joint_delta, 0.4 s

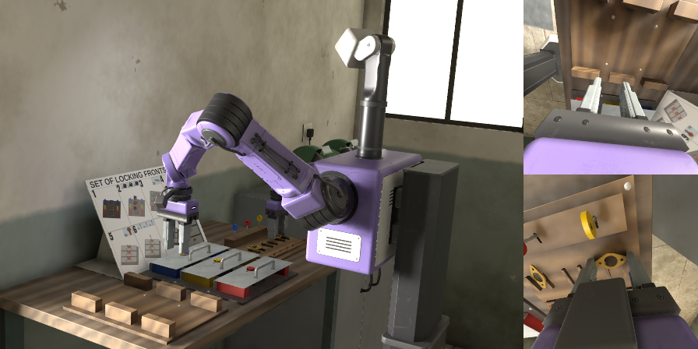R joints 82 69 84 81 -64 -90 45, 524 -463 20, 0 1 -100, -9 -100 -1, 56. L joints 149 41 26 116 -37 -72 -30, 450 240 158, 0 0 -100, 100 -5 0, 36. Torso joints 744. Base. Camera -502 1572 667, 47 -86 -19, -87 -48 6

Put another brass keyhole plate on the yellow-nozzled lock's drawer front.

R538509499544520452555490 L501501499501499500500500 B500500500
